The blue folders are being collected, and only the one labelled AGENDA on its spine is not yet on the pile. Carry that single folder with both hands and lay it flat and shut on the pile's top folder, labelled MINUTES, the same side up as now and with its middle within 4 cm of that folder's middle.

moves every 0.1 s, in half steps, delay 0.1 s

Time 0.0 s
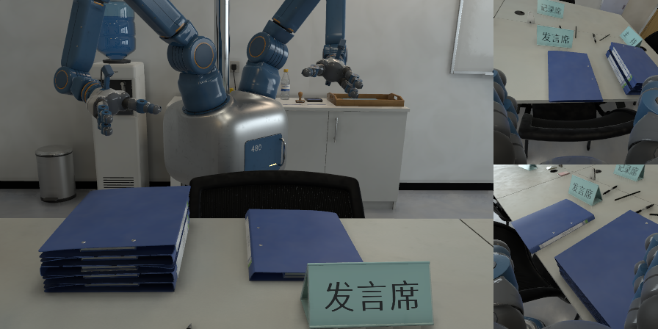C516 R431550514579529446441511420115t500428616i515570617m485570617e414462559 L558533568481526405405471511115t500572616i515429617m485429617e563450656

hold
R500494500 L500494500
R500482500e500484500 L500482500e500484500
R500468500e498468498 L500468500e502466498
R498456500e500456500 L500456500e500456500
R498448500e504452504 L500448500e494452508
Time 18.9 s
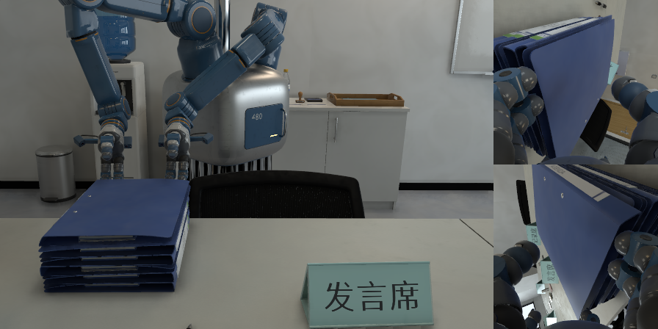C516 R418579510516547413491588547065t500456616i515543617m484543617e396478548 L457577511504547412502412453065t500544616i515457617m485457617e510504584

R485472535510500502500 L513474533510500502500e528454495
R480462539514500503500 L520464539516500501500e538448494
R475458535518500503500 L525458535518500499500
R475460529518500503500 L525460529518500499500
R481470521512500501500 L519470519514500501500
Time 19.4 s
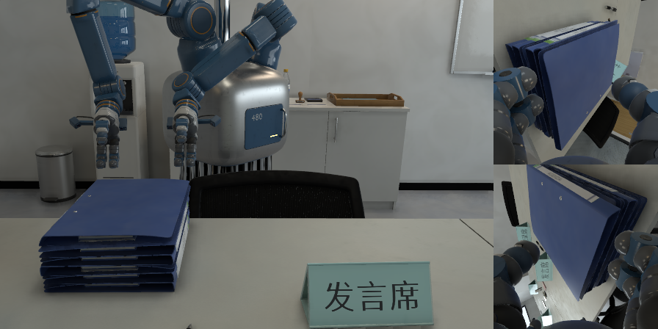C516 R412570519514559421489580558065t500456616i515543617m484543617e399461553 L462568521503559419502419441064t500544616i515457617m485457617e520491584

R486482511506500500500 L512482511
R492492504 L504492506
L500496502502500500500
hold
hold
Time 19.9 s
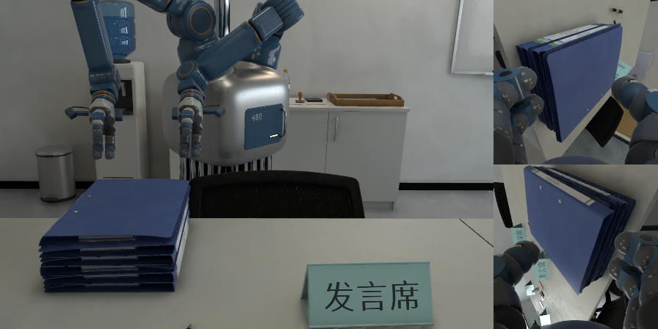C516 R411567521514561422489579561065t500456616i515543617m484543617e400457555 L464565522503562421502421438064t500544616i515457617m485457617e523488584

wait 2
L500502500
R502502498 L500502498
hold
R500500500
hold
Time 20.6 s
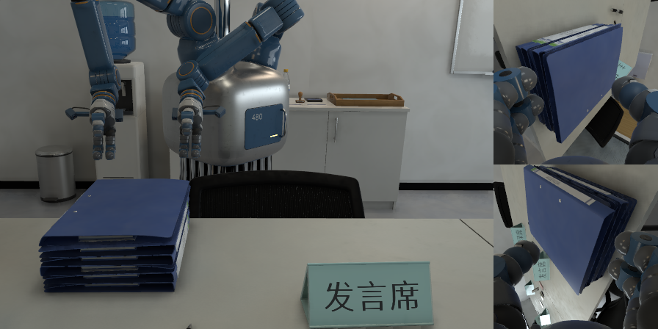C516 R411567520514561422489579560065t500456616i515543617m484543617e400457554 L464566522503562421503421438064t500544616i515457617m485457617e523488584

hold
hold
hold
hold
hold
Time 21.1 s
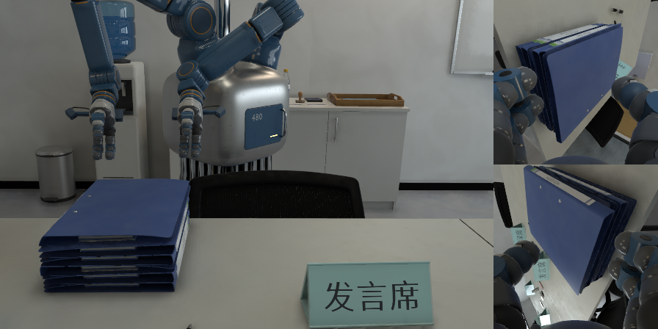C516 R411567521514561422489579560065t500456616i515543617m484543617e400457554 L464566522503562421503421438064t500544616i515457617m485457617e523488584

hold
hold
hold
hold
hold
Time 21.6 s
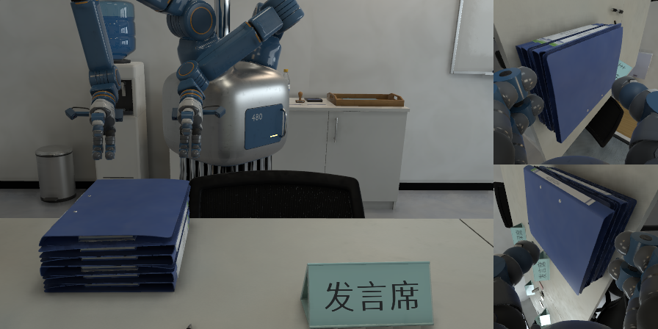C516 R411567521514561422489579560065t500456616i515543617m484543617e400457554 L464566522503562421503421438064t500544616i515457617m485457617e523488584

hold
hold
hold
hold
hold
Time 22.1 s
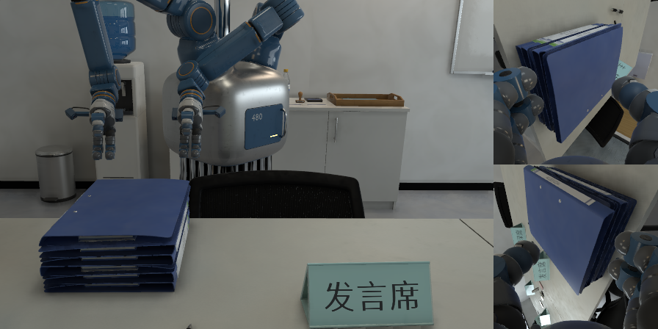C516 R411567521514561422489579560065t500456616i515543617m484543617e400457554 L464566522503562421503421438064t500544616i515457617m485457617e523488584

done
